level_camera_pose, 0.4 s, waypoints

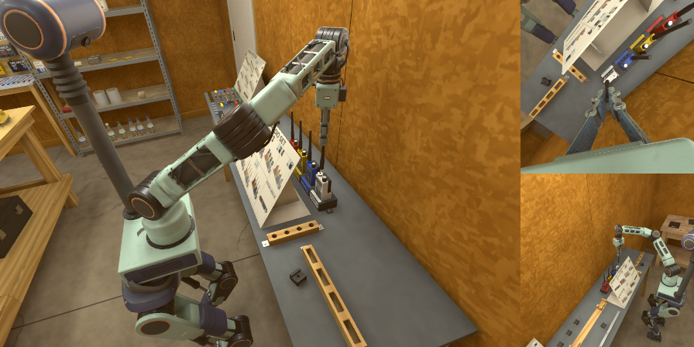R 160 451 742, -2 100 0, 23 1 97, 8. Base. Camera 1590, -5 61 79, 100 9 0
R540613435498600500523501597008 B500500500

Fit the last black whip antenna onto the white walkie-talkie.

R540619442499600500504500600000
